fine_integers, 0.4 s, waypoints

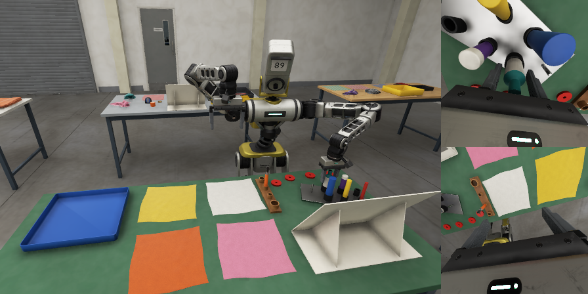R 389 -299 379, 0 0 -100, 0 -100 0, 110. L 383 211 78, 0 0 -100, 3 -100 0, 52. Base. Camera 1303 -429 738, -89 10 -44, 11 99 1
38925,-29927,37865,-31414,0,0,11000,38302,21101,7824,31385,426,-51,5159,0,0,0

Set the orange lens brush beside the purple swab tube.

38926,-29925,37867,-31416,0,0,11000,38302,21099,8523,31379,426,-57,5423,-2,-1,0
